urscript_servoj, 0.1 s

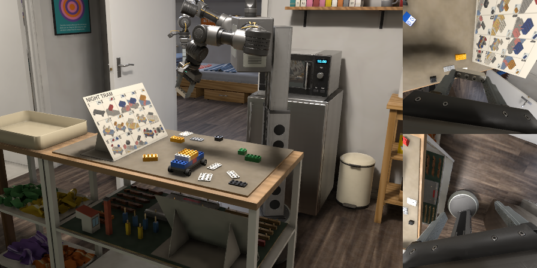R joints 118 35 -99 132 -80 22 -172, 404 -215 351, 0 0 -100, 0 -100 0, 110. L joints 84 88 -78 127 -68 9 -1, 404 424 282, 30 -36 -88, 66 -59 47, 63. Torso joints 822. Base. Camera 376 2264 637, -3 -96 -29, -100 3 0
servoj([2.0605, 0.6098, -1.7221, 2.3104, -1.3954, 0.3840, -3.0069]) # right
rq_move(0) # right
servoj([1.4743, 1.5434, -1.3551, 2.2142, -1.1842, 0.1619, -0.0247]) # left
rq_move(110) # left
set_torso([0.822])
set_base([0.000, 0.000, 0.0000])

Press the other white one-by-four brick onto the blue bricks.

servoj([1.4080, 1.5803, -1.3919, 2.1256, -1.1863, 0.0987, -0.0995]) # left
rq_move(133) # left
set_base([0.000, 0.000, 0.0002])
